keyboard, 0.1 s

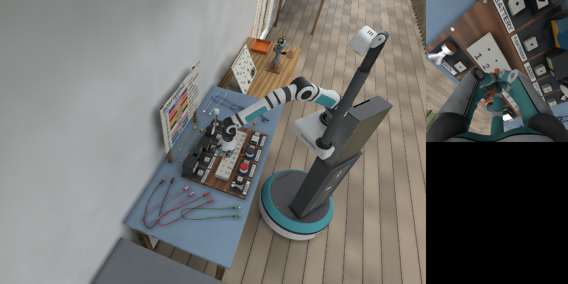R 123 1242 977, -3 100 -1, 29 2 96, 0, tips 0 -8 143, 6 -3 144, 5 5 143, -3 7 144, -8 -3 144. Base. Camera 2196, 3 76 65, 100 -4 0

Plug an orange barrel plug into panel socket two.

> a1 f12 e1 l1 z33
